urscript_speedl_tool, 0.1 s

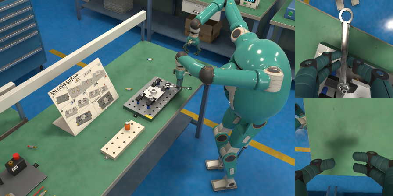R 329 1159 1800, -1 100 -1, -87 -1 49, 30, tips 0 -24 130, 12 23 131, -12 23 130. L 221 1222 1508, 1 100 4, -23 4 -97, 8, tips 0 13 145, 12 -12 146, -12 -12 146. Base. Camera 1311, 1 66 75, 100 -1 0

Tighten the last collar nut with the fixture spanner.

speedl(in_tool([0.000, 0.000, 0.000, 0.00, 0.00, 0.00]), a=5) # right
rq_move(195) # right
set_thumb([0.000, 0.000, 0.000]) # right
set_index([0.000, 0.000, 0.000]) # right
set_middle([0.000, 0.000, 0.000]) # right
speedl(in_tool([-0.007, 0.002, -0.001, 0.00, 0.00, 0.00]), a=5) # left
rq_move(255) # left
set_thumb([0.000, 0.000, 0.000]) # left
set_index([0.000, 0.000, 0.000]) # left
set_middle([0.000, 0.000, 0.000]) # left
set_base([0.000, 0.000, 0.00])
